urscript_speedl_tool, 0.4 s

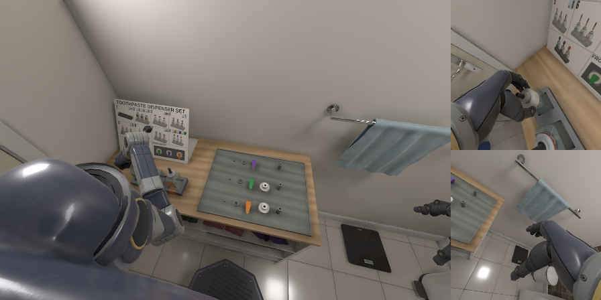R 490 435 104, 0 100 0, 36 0 93, 96, tips 15 -12 123, 21 106 124, 4 106 125, -13 107 122, -28 104 102. L -420 642 441, 1 100 0, 98 -1 -22, 40, tips 16 -19 124, 24 -74 125, 6 -74 125, -10 -40 61, -21 -40 55. Base. Head 26 50. Camera 770, 0 77 64, 100 0 0

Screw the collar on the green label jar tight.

speedl(in_tool([0.000, 0.000, 0.000, 0.00, 0.00, 0.00]), a=5) # right
rq_move(0) # right
set_thumb([0.000, 0.000, 0.000]) # right
set_index([0.000, 0.000, 0.000]) # right
set_middle([0.000, 0.000, 0.000]) # right
set_ring([0.000, 0.000, 0.000]) # right
set_little([0.000, 0.000, 0.000]) # right
speedl(in_tool([-0.001, 0.001, 0.001, -0.02, 0.00, 1.88]), a=5) # left
rq_move(188) # left
set_thumb([0.000, 0.000, 0.000]) # left
set_index([0.000, 0.000, 0.000]) # left
set_middle([0.000, 0.000, 0.000]) # left
set_ring([0.000, 0.001, -0.007]) # left
set_little([0.000, -0.003, -0.007]) # left
set_base([0.000, 0.000, 0.000])
set_head([0.00, 0.00])
